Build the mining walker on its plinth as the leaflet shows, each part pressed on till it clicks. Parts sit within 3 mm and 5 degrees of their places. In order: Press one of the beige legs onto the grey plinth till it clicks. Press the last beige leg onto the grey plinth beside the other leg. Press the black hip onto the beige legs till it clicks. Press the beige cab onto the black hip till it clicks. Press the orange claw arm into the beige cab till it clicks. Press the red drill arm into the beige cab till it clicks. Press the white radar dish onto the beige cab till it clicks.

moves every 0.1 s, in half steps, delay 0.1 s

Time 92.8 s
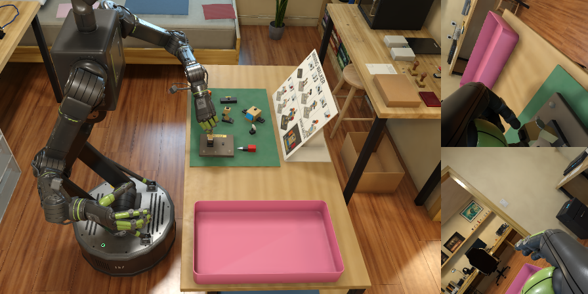C546 R450718408585496552551491415096t515488623i521606624m504606625r487607622l472604602e365753467 L500765530541591499500501600008t515469625i516438625m506456574r490460566l478461560e459730625

L502520502498498500500
L502524504
L504526504t502498500
L504520502t502496500i500503499
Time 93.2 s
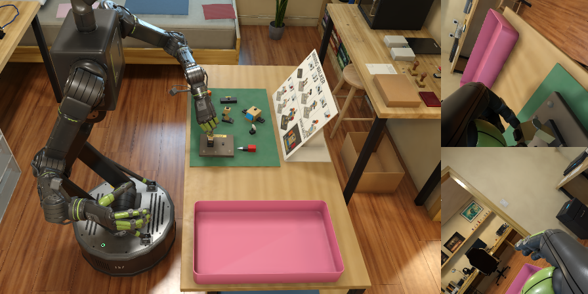C546 R449718408585496552551491415096t515488623i521606624m504606625r487607622l472604602e365753467 L500767530541591499499502600011t513472625i515435626m506456574r490460566l478461560e458731625

L502514504i500505499
Lt502494499
Lt503493499i501506499
Li501507498
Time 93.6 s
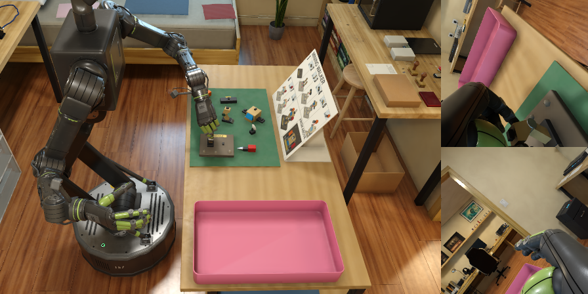C546 R449718408585496552551491415096t515488623i521606624m504606625r487607622l472604602e365753467 L501769530541591499499502600012t514472625i515434626m506456575r490460566l478461560e458732625

Lt502492499i501508498
Lt502491498i501509498
Li501509498
L500508504t502490497i501510497
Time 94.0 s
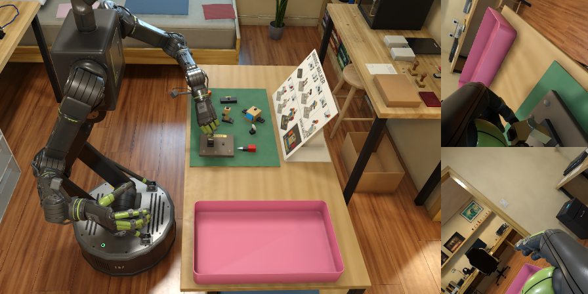C546 R449718408585496552551491415096t515488623i521606624m504606625r487607622l472604602e365753467 L501769530541591499499502600012t515472625i515434626m506456575r490460566l478461560e458732625

L502512504t502490497
Lt502489497i502511497
L500512504t501491498i501509498m500500499r500500499
L498508504t502484496i503516496m500500497r500500497l501500498
